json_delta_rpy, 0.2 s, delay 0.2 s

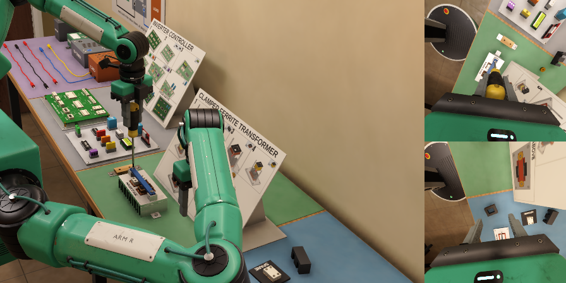R 437 -313 181, 0 1 -100, 99 -16 -1, 60. L 499 60 222, -1 0 -100, 98 19 -1, 31. Camera -213 -1099 922, 57 66 -49, 77 -63 6

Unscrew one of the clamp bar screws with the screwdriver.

{"left": {"position": {"x": -0.1, "y": -0.8, "z": 8.8}, "rotation": {"roll": 0.0, "pitch": 0.0, "yaw": -2.5}, "grip": 0.00}}
